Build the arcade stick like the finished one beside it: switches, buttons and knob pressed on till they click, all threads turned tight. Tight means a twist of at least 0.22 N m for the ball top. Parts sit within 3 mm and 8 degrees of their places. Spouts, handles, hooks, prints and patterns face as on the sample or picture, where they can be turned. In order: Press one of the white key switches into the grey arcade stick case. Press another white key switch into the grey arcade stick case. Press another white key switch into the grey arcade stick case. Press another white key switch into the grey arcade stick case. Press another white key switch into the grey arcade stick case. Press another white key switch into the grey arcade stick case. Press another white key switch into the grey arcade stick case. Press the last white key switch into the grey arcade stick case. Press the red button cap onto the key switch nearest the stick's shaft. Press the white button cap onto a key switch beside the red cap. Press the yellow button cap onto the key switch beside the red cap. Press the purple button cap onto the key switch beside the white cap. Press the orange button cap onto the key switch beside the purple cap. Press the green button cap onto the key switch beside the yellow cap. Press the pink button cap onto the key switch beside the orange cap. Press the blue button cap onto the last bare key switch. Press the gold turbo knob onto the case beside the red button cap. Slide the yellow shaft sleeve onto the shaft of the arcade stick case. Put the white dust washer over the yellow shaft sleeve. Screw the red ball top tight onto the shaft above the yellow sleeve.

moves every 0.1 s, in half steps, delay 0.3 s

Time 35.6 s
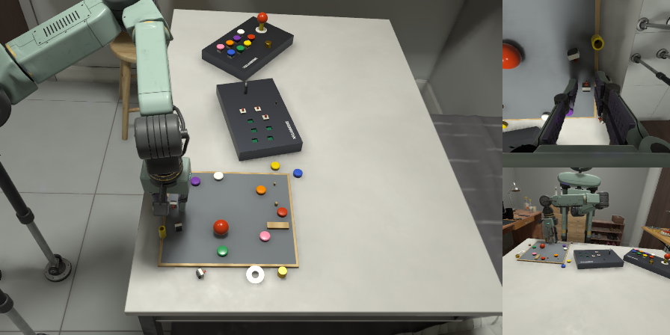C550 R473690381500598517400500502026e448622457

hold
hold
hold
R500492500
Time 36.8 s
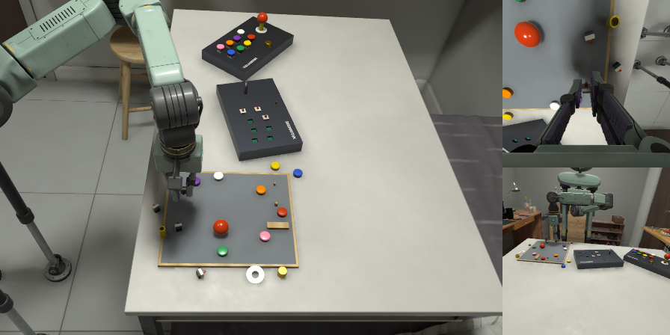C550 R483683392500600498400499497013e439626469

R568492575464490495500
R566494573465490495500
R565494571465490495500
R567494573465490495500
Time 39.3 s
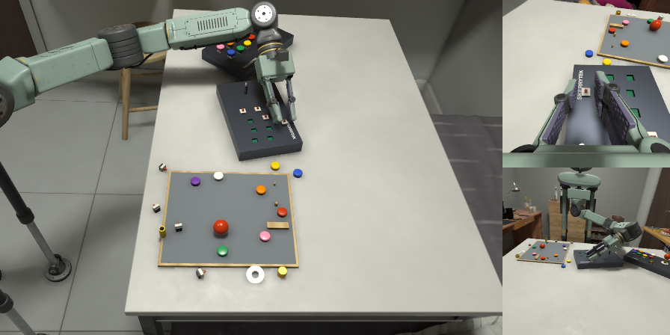C550 R533684446524558422404500471026e431664481

R502498499534500510500
R501498498536500511500
R499498496536500511500
R499498498534500511500
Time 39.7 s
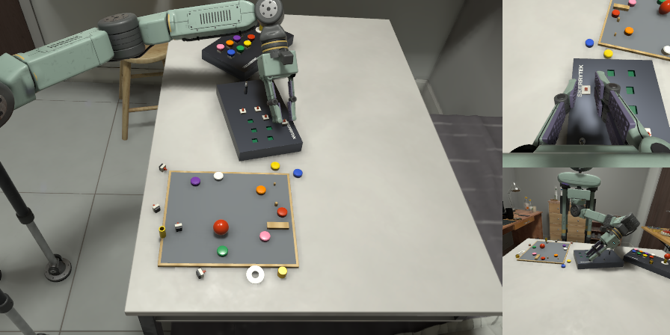C550 R534683446519575437404500471026e433656480

R501500498534500511500
R501500498536500511500
R501500496536500511500
R501500498534500510500
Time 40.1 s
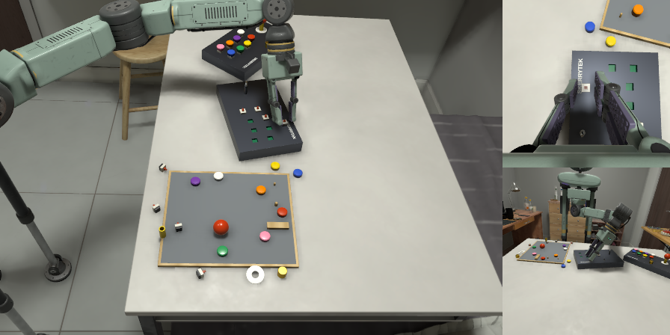C550 R534683446513590458404500471026e437646476

R501500498534500511500
R501500498534500511500
R499500498532500510500
R500500500524500506500
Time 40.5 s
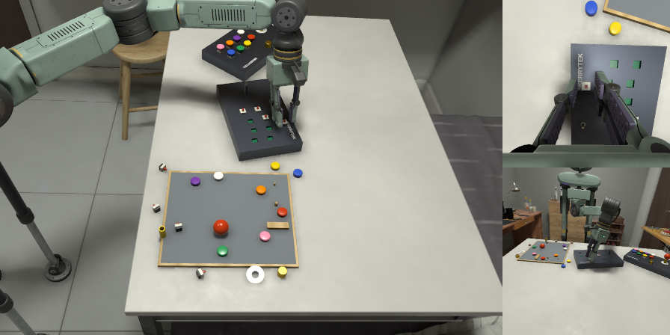C550 R534683445504599484404500471026e442638470

R500500500516500504500
hold
hold
hold
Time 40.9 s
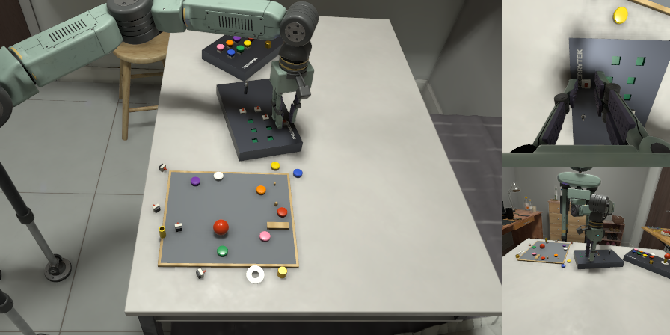C550 R534683445501600499404500471026e446634465

R500506500500498500500
R500510500500496500481
hold
R501504502
R500502500
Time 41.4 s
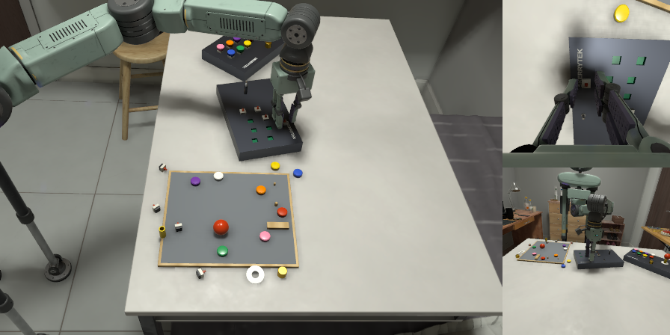C550 R534684445500600500405500470026e446634464

hold
hold
R496492501
R488482501
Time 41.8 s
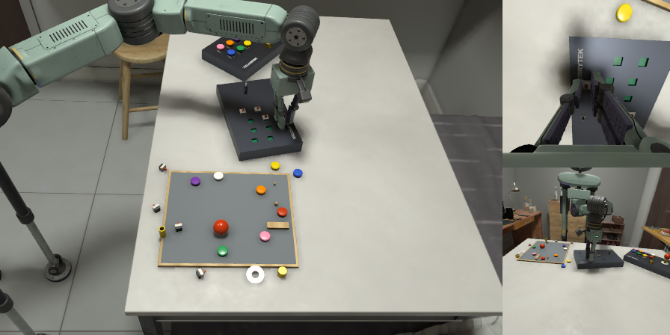C550 R534685445500600500405500469014e446634465

R463470502500502500500
R438468502500504500500
R420480503500506500500
R414498503499506502500
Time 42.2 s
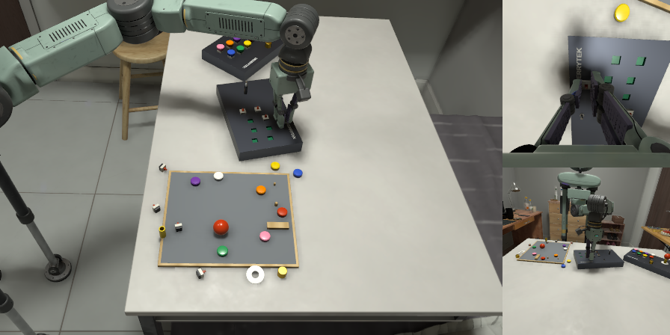C550 R532682445500600500405500469013e444633467

R432512502
R459514503
R482510501
hold
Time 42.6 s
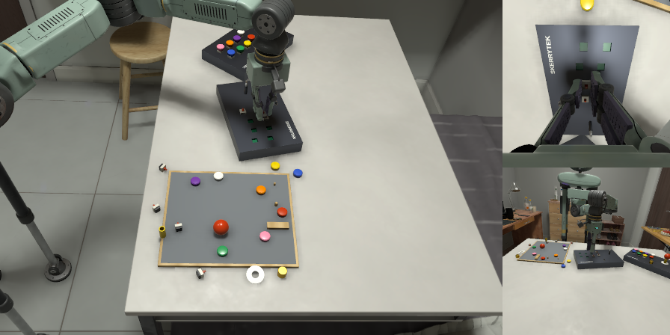C550 R516679446501600500404501473013e431631479

R499500498
hold
hold
hold
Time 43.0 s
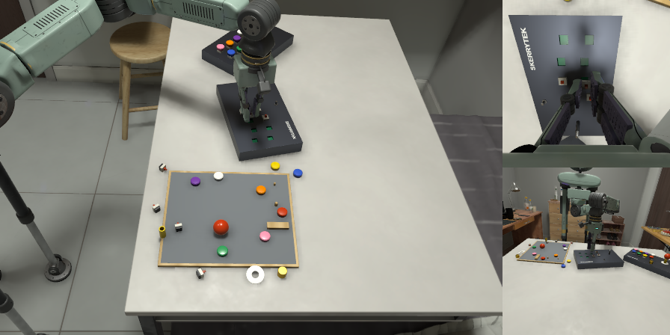C550 R513681446500600500404500473013e430631480

R503510503
R504518507
R504522505
R501518502
R500510500
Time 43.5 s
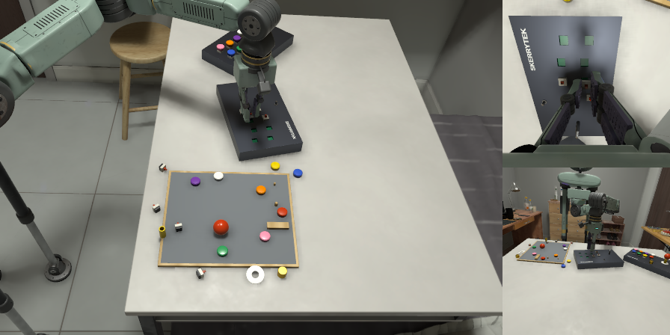C550 R513682446500600500404500473013e430632480

R500504500
hold
hold
R500506500
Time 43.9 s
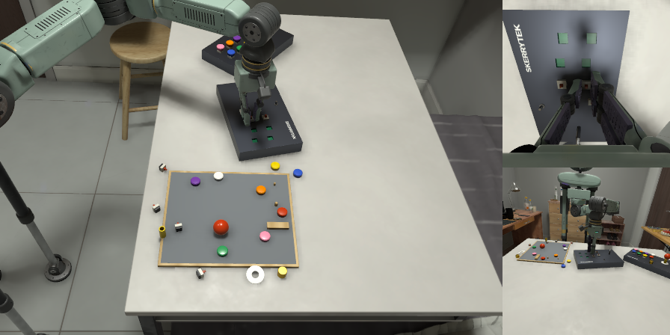C550 R513685447500600500404500473013e430633481

R500512500
R500516500
R500522500
R500528500
R500534500
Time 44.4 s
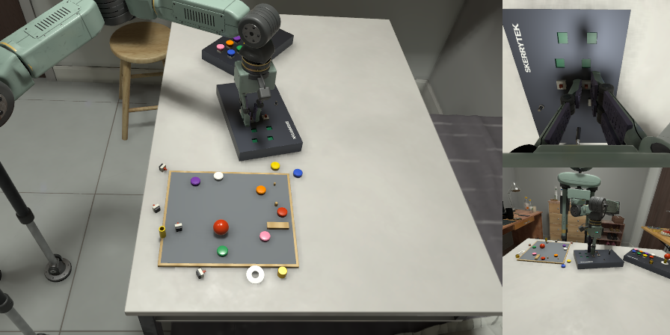C550 R513686447500600500404500473013e430634481

hold
hold
R500518500
R500504500499500502510
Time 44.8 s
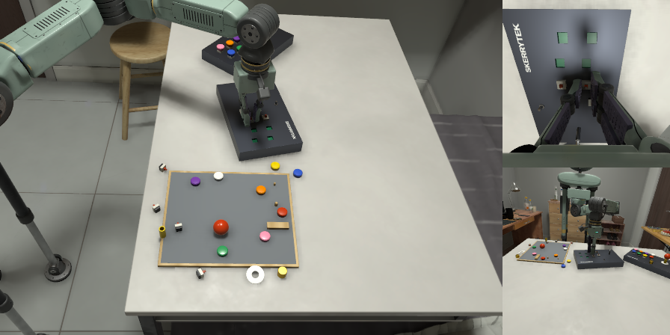C550 R513686447501600500404501473014e430634481

R500500500501500502508
R500498500500500500500
hold
hold
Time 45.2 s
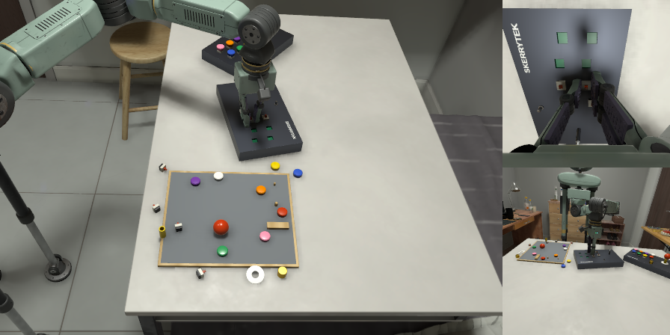C550 R513686447500600500404500473021e430634481

hold
R499490498
R499480496
R491470482498500499500
R482470463496500499497
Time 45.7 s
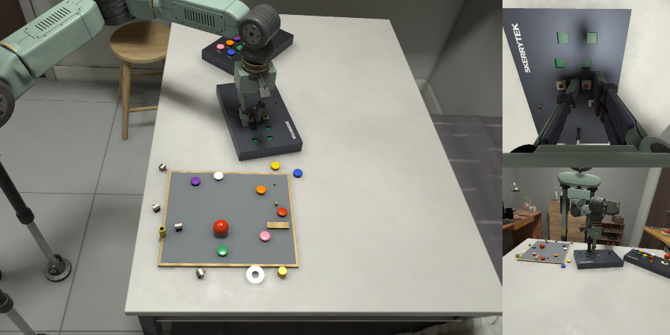C550 R513686447500600500404500473022e430633481

R468478436493500498500
R459490416493500498500
R452500405491500498500
R449502402489500499500
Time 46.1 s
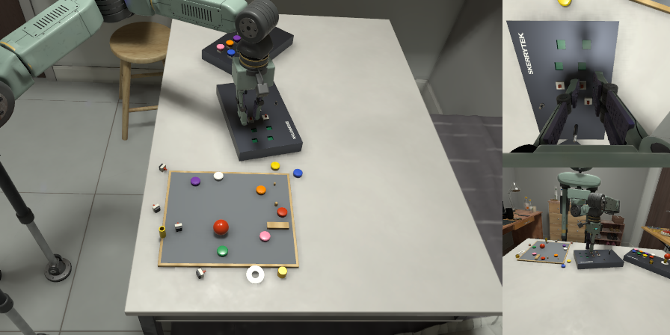C550 R511680442501600498404500473018e429631481

R449504402489500499500
R450504402489502499500
R450504400489502497500
R450504400489502497500
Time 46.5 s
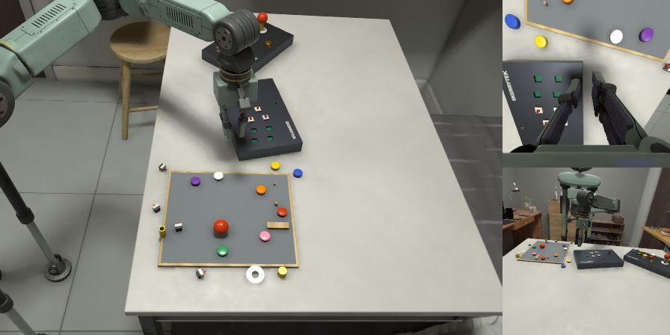C550 R500680422503600492404500473019e428631482

R447504398489500499500
R450504402489500499500
R450504402487500497500
R451504403489500497500
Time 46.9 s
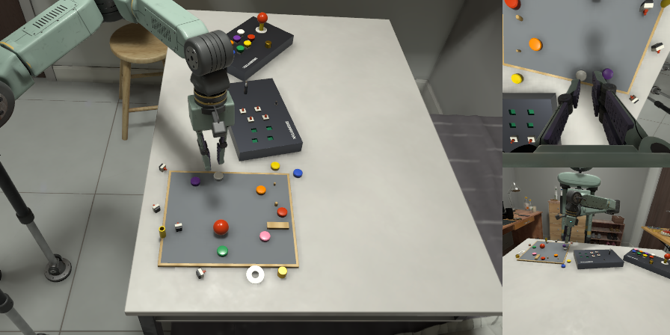C550 R490681401505599485403501474019e431631480

R459512416491500498500
R468520434492502500500
R482524463
R492520486
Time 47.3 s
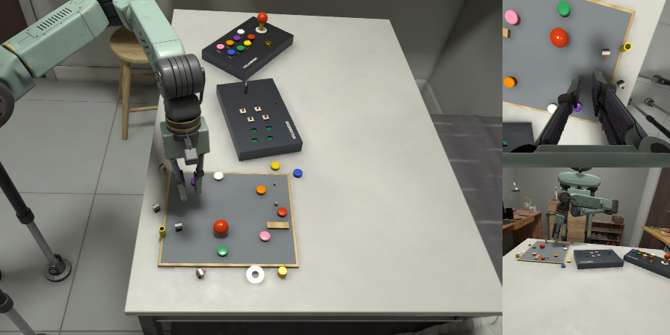C550 R479682381507597478404501474019e436631475

R497512497
hold
hold
hold
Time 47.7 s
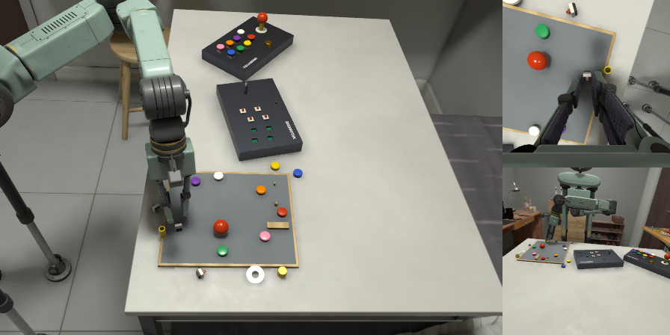C550 R476686374506597475403500474019e438633473

R501504498500498500500
R501510498500496500500
R501516496500496500500
R501520496
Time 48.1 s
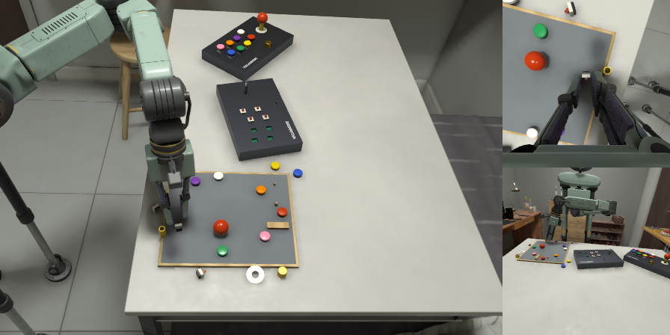C550 R476686374506597475403500474019e438633473

R501518496
R501512498499500498489
R501506498
R502504499500500500500
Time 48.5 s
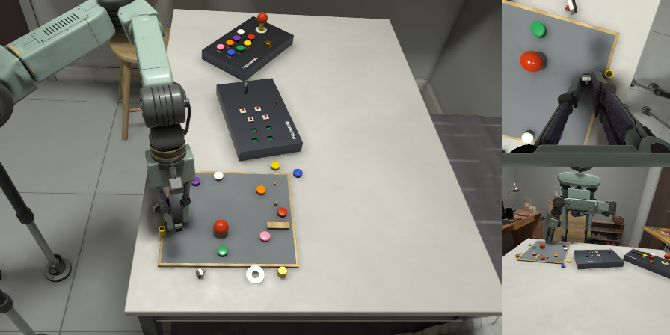C550 R476690373507597475404500472019e439634473

R500502500
hold
hold
hold
